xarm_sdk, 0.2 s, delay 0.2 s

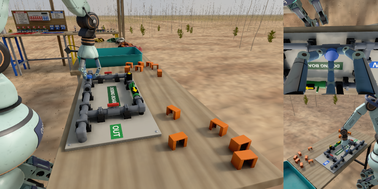R 293 141 925, -14 0 -99, 72 68 -10, 33, tips 0 -22 146, 23 13 146, -22 13 146. Base. Camera 150 -676 1197, 43 79 -43, 88 -48 -1
arm.set_servo_cartesian([293.1, 140.6, 924.8, -174.4, -5.5, 132.8])
arm.set_gripper_position(199)
arm.move_thumb(0.0, -22.0, 146.1)
arm.move_index(22.7, 13.5, 146.1)
arm.move_middle(-21.5, 13.5, 146.0)
base.move(0.0, 0.0, 0.0)

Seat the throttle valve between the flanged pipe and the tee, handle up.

arm.set_servo_cartesian([287.3, 142.7, 910.4, -176.2, -0.2, 132.8])
arm.set_gripper_position(112)
arm.move_thumb(0.0, -1.5, 136.1)
arm.move_index(-3.1, 0.4, 132.9)
arm.move_middle(5.5, -0.4, 131.0)
base.move(0.0, 0.1, 0.0)
